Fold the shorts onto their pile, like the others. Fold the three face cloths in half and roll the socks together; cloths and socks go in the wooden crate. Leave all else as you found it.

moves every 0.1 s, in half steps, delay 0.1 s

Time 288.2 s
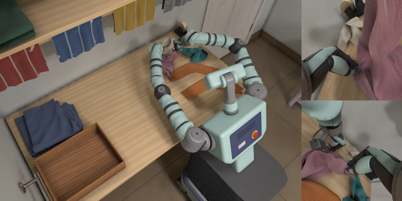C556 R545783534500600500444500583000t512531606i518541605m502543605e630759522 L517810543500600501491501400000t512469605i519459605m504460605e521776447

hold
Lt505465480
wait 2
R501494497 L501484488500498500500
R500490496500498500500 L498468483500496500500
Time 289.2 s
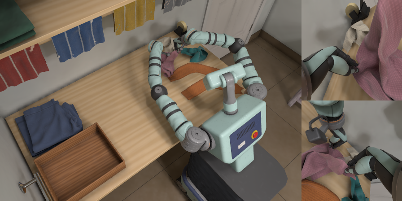C556 R545780533500600500442500582000t512531606i518541605m502543605e630758521 L515801540500600501495501400000t512468605i519459605m504460605e517773444

R501478493500492500500 L492448468500492500500
R500476491500490500500 L490446464500490500500
R499474489500488500500 L488446459500490500500
R498472488500488500500 L486444456500490500500
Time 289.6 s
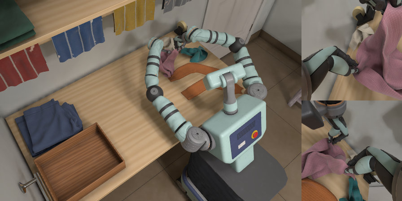C556 R544776532500600500437500577000t512531606i518541605m502543605e630757521 L513790533500600502502502400000t512468605i519459605m504460605e511768439

R497470486500488500500 L485444454500490500500
R497468486500486500500 L484444452500490500500e480470470
R496466484500486500500 L483442450500488500500
R494464485500484500500 L482442448499486498500
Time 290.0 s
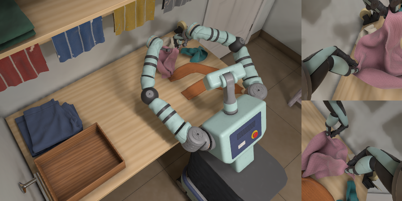C556 R544770530500600500429500571000t512531606i518541605m502543605e629755520 L509778523499600502510502401000t512468605i519459605m504460605e505761431

R491462482500482500500 L481444447499486498500
R487460480500480500500 L479444448500484500500
R483460475500478500500 L480442445498482501500
R480458474500478500500 L480444445498482501500
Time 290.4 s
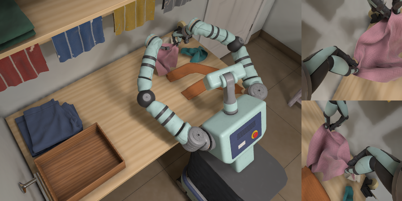C556 R541762526500600500420500559000t512532606i518541605m502543606e626752518 L505766512499600502522502402000t512468605i519459605m504460605e500754422

R476460472500478500500 L478450446500482500500
R474464473501480502500 L476454445499482498500
R473468474501480502500 L473460449499482498500
R473472474500480500500 L472466451498482501500
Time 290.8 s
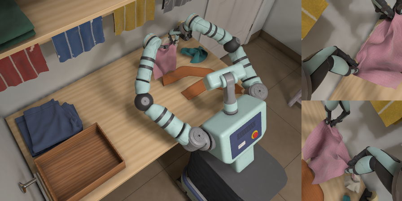C556 R535754520500600500411500545000t512532606i518541605m502543606e620749514 L499755500500600502535502406000t512468605i519459605m504460605e498748414

R470476473500480500500 L471470452498482501500
R469478471501480502500 L470474455498482501500
R469482471501480502500 L469478458497482499500
R468482474500480500500 L467480459499484498500
